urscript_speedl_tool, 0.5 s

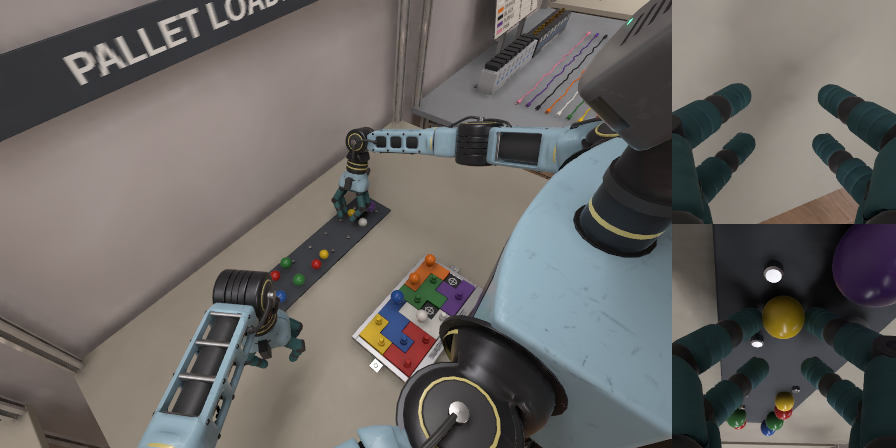R -21 759 685, -20 91 -37, 88 0 -48, 23, tips 19 -20 131, 19 19 131, -19 19 131, -19 -18 131. L -165 642 239, 0 100 0, 98 0 20, 40, tips 18 28 131, 19 -28 131, -19 -28 131, -19 28 131. Base. Camera 1651, -6 76 65, 100 8 0

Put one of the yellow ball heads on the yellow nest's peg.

speedl(in_tool([0.000, 0.000, 0.000, 0.00, 0.00, 0.00]), a=5) # right
rq_move(200) # right
set_thumb([0.000, -0.007, 0.001]) # right
set_index([0.000, 0.006, -0.002]) # right
set_middle([0.000, -0.011, 0.000]) # right
set_ring([0.000, 0.011, 0.000]) # right
speedl(in_tool([0.000, 0.000, 0.000, 0.00, 0.00, 0.00]), a=5) # left
rq_move(164) # left
set_thumb([0.000, 0.000, 0.000]) # left
set_index([0.000, 0.000, 0.000]) # left
set_middle([0.000, 0.000, 0.000]) # left
set_ring([0.000, 0.000, 0.000]) # left
set_base([0.000, 0.000, 0.000])
